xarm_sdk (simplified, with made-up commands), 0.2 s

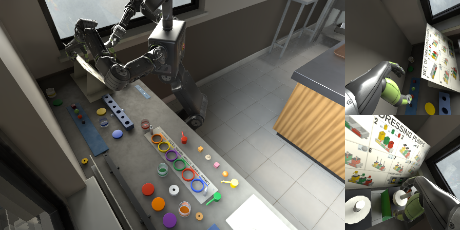R 459 -8 144, 1 -4 -100, 98 22 0, 58, tips 15 10 124, 24 83 125, 6 84 125, -10 39 64, -21 39 58. L 422 334 346, 1 0 -100, -100 0 -1, 59, tips 15 -10 124, 24 -84 126, 7 -84 125, -10 -40 66, -21 -39 59. Base. Camera -284 1176 962, 15 -67 -73, -97 -23 1
right.set_servo_cartesian([459.0, -8.2, 143.8, 179.8, 2.2, 102.4])
right.set_gripper_position(516)
right.move_thumb(15.0, 10.2, 124.0)
right.move_index(23.7, 83.5, 125.3)
right.move_middle(6.3, 83.5, 125.4)
right.move_ring(-9.8, 39.3, 64.3)
right.move_little(-21.1, 38.8, 57.6)
left.set_servo_cartesian([422.2, 333.8, 345.5, -179.6, 0.2, -90.2])
left.set_gripper_position(525)
left.move_thumb(14.9, -9.8, 124.3)
left.move_index(24.2, -84.2, 125.5)
left.move_middle(6.6, -83.9, 125.4)
left.move_ring(-9.8, -40.1, 66.0)
left.move_little(-21.1, -39.4, 59.5)
base.move(0.0, 0.0, 0.0)

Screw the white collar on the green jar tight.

right.set_servo_cartesian([459.6, -9.9, 142.9, 180.3, 1.6, 125.7])
right.set_gripper_position(517)
right.move_thumb(14.7, 9.7, 124.1)
right.move_index(24.2, 84.0, 125.3)
right.move_middle(6.3, 83.4, 125.5)
right.move_ring(-9.8, 40.2, 65.8)
right.move_little(-21.2, 38.6, 59.0)
left.set_servo_cartesian([422.0, 333.6, 345.6, -179.7, 0.2, -90.2])
left.set_gripper_position(521)
left.move_thumb(14.9, -10.1, 124.3)
left.move_index(24.2, -85.0, 125.5)
left.move_middle(6.7, -83.7, 125.4)
left.move_little(-21.7, -39.5, 59.0)
